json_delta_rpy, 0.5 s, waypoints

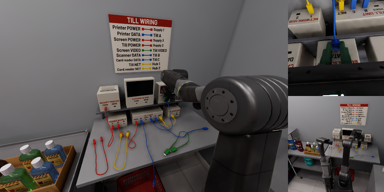R 334 543 1116, 12 49 -87, -97 25 0, 16. Base. Head 60 24. Camera -124 79 1426, 46 79 -41, 86 -51 0

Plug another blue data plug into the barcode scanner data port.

{"arm": {"position": {"x": 1.3, "y": 4.4, "z": -0.4}, "rotation": {"roll": 0.6, "pitch": -0.2, "yaw": 0.0}, "grip": 0.00}, "head": {"pan": -0.1, "tilt": 0.1}}
